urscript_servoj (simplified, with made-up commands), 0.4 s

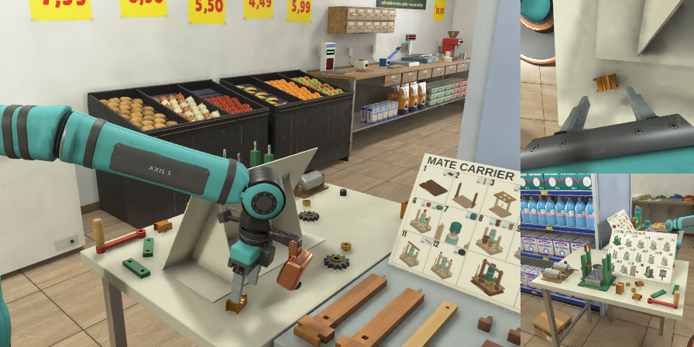R joints 70 0 109 6 80 29, 270 -507 875, 3 18 -98, 98 -18 0, 66. Base. Camera -518 -752 1401, 92 25 -31, 26 -97 0
servoj([1.2176, 0.0050, 1.9002, 0.0960, 1.3942, 0.5135])
rq_move(102)
set_base([0.000, 0.000, 0.0000])

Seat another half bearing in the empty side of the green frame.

servoj([1.2164, 0.0149, 1.9230, 0.0968, 1.3608, 0.5119])
set_base([0.000, 0.000, 0.0003])
